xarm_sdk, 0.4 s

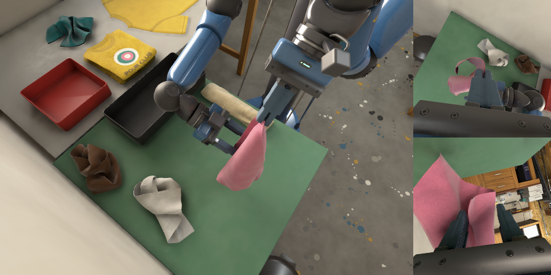R 483 67 939, -18 90 -40, -98 -17 8, 49. L 510 104 1145, 59 -7 -80, 21 -95 24, 3. Base. Camera 763 158 1503, -38 -28 -88, -60 80 1
right.set_servo_cartesian([482.6, 66.6, 939.3, 168.7, 65.8, -90.7])
right.set_gripper_position(446)
left.set_servo_cartesian([510.0, 104.0, 1145.2, 163.5, -32.9, 21.8])
left.set_gripper_position(25)
base.move(0.0, 0.0, 0.0)

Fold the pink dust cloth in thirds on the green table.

right.set_servo_cartesian([482.9, 71.4, 931.2, 166.2, 66.1, -89.7])
right.set_gripper_position(373)
left.set_servo_cartesian([510.2, 104.0, 1145.1, 163.5, -32.9, 21.8])
left.set_gripper_position(34)
base.move(0.1, 0.0, 0.0)
